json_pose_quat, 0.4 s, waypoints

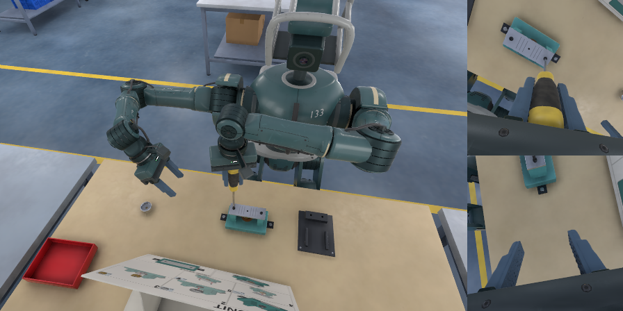R 324 -321 148, 0 51 -86, 100 1 0, 60. L 328 -144 209, -1 0 -100, 30 -95 0, 29. Base. Camera 758 -59 790, -66 -13 -74, -18 98 -1
{"right": {"position": [0.324, -0.321, 0.148], "rotation": [0.185, -0.680, -0.684, -0.187], "gripper": 0.060}, "left": {"position": [0.328, -0.144, 0.209], "rotation": [0.001, -0.988, -0.152, 0.003], "gripper": 0.029}, "base": [0.000, 0.000, 0.000]}

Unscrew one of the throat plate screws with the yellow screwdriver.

{"right": {"position": [0.325, -0.322, 0.148]}, "left": {"position": [0.330, -0.146, 0.207], "rotation": [0.004, -0.798, -0.602, 0.002], "gripper": 0.000}}
